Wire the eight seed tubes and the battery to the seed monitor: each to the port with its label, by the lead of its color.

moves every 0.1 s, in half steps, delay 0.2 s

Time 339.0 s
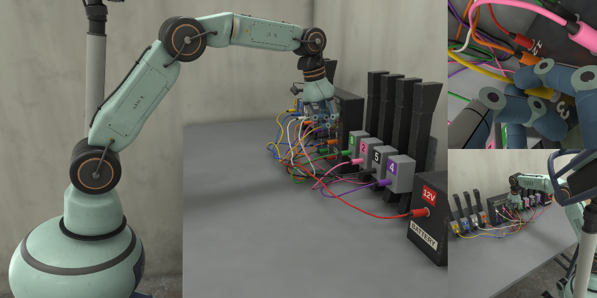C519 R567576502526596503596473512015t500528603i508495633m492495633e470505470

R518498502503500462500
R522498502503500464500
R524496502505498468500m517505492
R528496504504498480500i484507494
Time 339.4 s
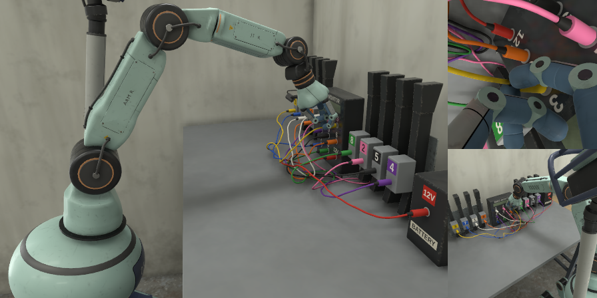C519 R569576502551586505585449510019t500528602i508491631m492491631e461498468

R532498505i484507493m517507493
R526498504500500496500
hold
hold
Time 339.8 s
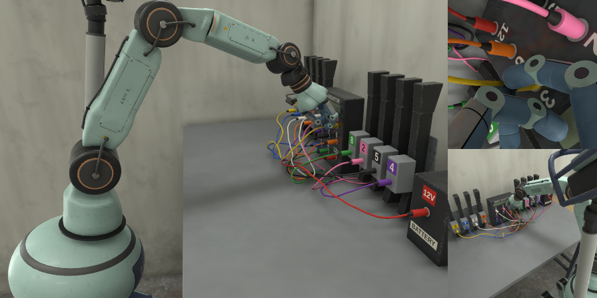C519 R572575503558581507581442510023t500528603i507487628m492487628e460497467

R516498502
R508500502
R496500500
R486500500
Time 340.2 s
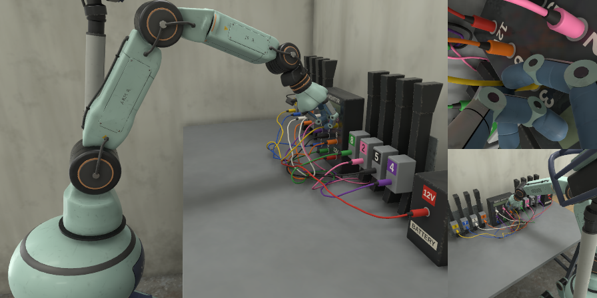C519 R571575503558581507580441510023t500528603i508487629m492487629e459497467

R480502500
R484500500
hold
Ri483498488m518499488
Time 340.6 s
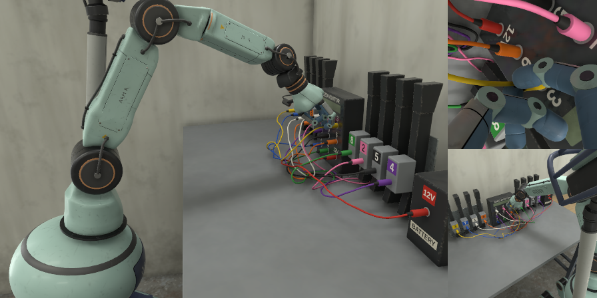C519 R568576502559581507580441510015t500528602i508497634m492497634e457495466

hold
Rt500489514i498506498m502506498
Rt500463528i509513497m491513497
Rt500453526i516518496m484518496
R500498500i516516496m484516496
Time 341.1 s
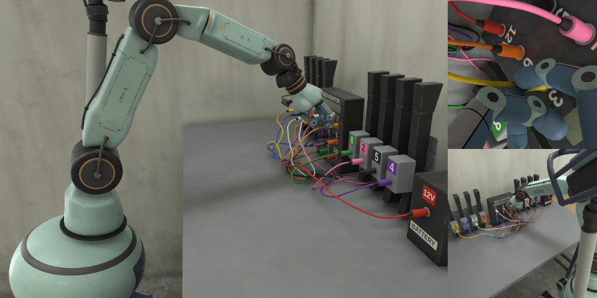C519 R568576502558581507580441510012t500522611i509499634m491499634e456495466

R500500500t500473506i508506500m491508500
R498490500t500481504i501500502m499500502
R496476498t500484503i498497502m503497502
R496464498t500490502
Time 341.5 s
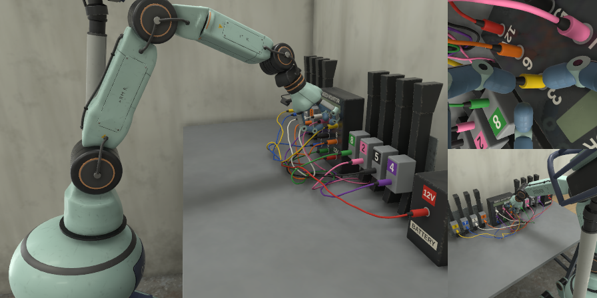C519 R568575503559581507580441510036t500479631i523515631m476516631e456495466

R494460500t500499501
R494470500t500507500
R496482498t500509499
R498490498
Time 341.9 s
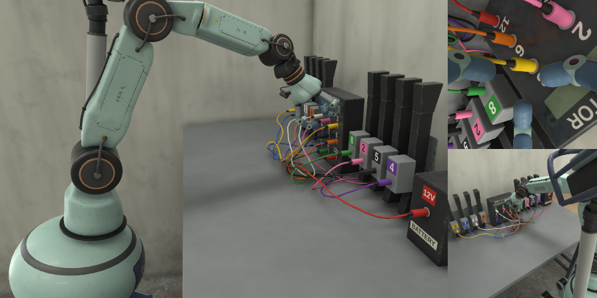C519 R566567502559581507580441510039t500468634i521512632m479513632e453493465

hold
hold
hold
Rt500518503
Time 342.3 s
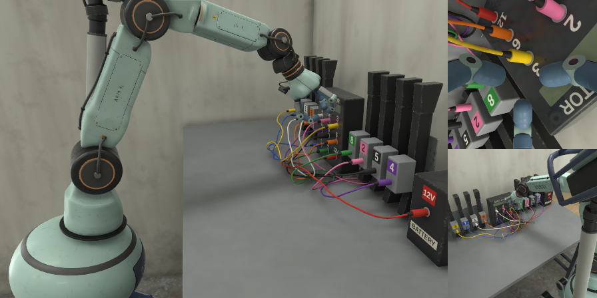C519 R566566502559581507580441510033t500475633i521512632m479512632e452493465

Rt500523500
Rt500528490
Rt500530477
Rt500528474
Rt500521478
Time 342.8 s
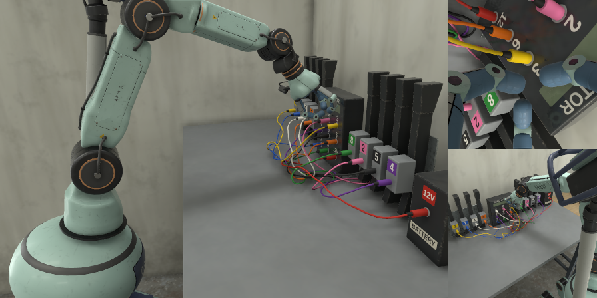C519 R566566502559581507580441510019t500503628i521512632m479512632e452493465

hold
hold
hold
R464494497t500477520
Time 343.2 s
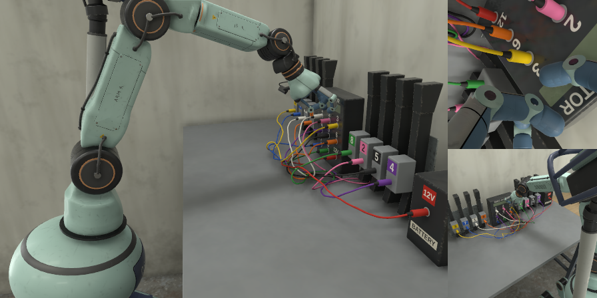C519 R566566502559581507580441510036t500528603i521512632m479512632e452493465

R426488493t500449531i510506505m490506505
R406484490t500441536i520512515m480511514
R406486490t500437525i528516513m471516513
R410488491t500448513i531518508m467519508
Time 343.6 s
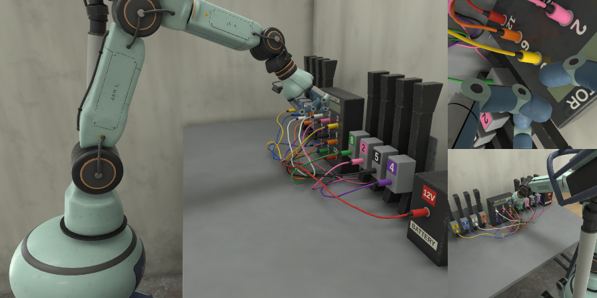C519 R556564501559580507580441510027t500495628i526515635m474515636e441488460

R408486491t500452504i531518502m468518502
R410486491t500470500
R416488491
R424490493
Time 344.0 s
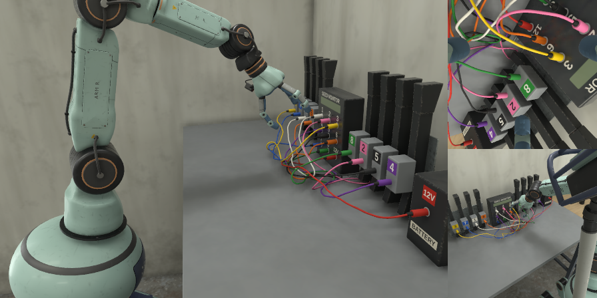C519 R536561498559580507580440510133t500427648i565537648m434538648e425484452

R434490493
R448492495
R458494495
R478498498
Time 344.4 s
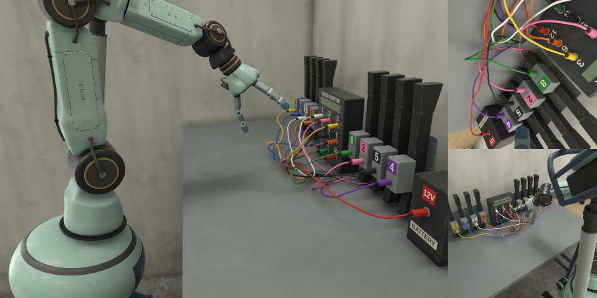C519 R520559496559580507580441510142t500418647i571541647m429541647e414484444

R494500500
hold
hold
hold
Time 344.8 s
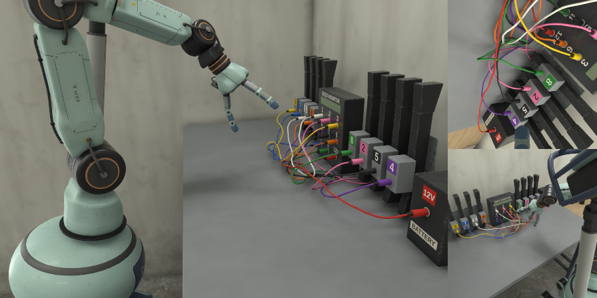C519 R516558496559581507580441510142t500418647i571541647m429541647e412484442

hold
hold
hold
hold
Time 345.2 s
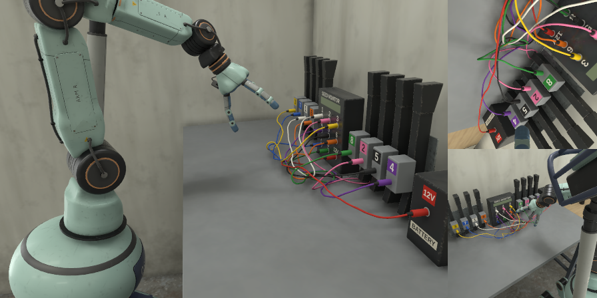C519 R516558496558581507580441510142t500418647i571541647m429541647e412484442

hold
hold
hold
hold
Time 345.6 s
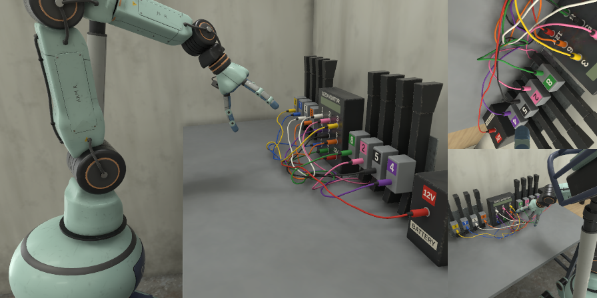C519 R516558496558581507580441510142t500418647i571541647m429541647e412484442

done
